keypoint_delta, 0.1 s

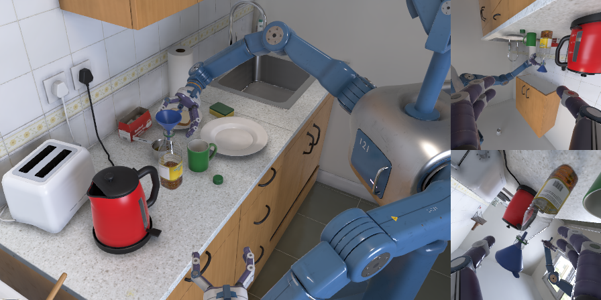R -135 743 1116, -32 32 -89, 80 59 -7, 102, tips 0 -60 145, 12 59 147, -12 59 146. L 23 760 587, -9 0 100, -100 -1 -9, 100, tips 0 60 145, 12 -58 146, -12 -58 146. Camera 942, 2 61 79, 100 -4 0

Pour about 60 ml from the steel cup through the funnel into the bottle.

R482490503529545483504564561t500500500i500500500m500500500 L501499501495501499504501500i500500500m500500500
